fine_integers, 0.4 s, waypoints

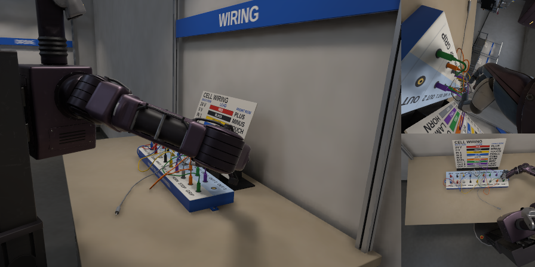R 467 -158 122, 68 57 -47, -65 76 0, 15, tips 14 21 91, 14 61 92, 6 37 62, -9 34 55, -19 33 49. Base. Camera -251 -798 481, 71 66 -25, 69 -73 3
46735,-15765,12243,-7211,19560,4290,1486,1437,2125,9062,1376,6060,9161,564,3683,6189,-863,3365,5543,-1856,3322,4854,0,0,0

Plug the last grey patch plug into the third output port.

46398,-16033,13298,-7229,19559,4354,1349,1443,2135,9056,1386,5793,9155,565,3684,6201,-870,3375,5586,-1742,3314,4928,4,-1,1
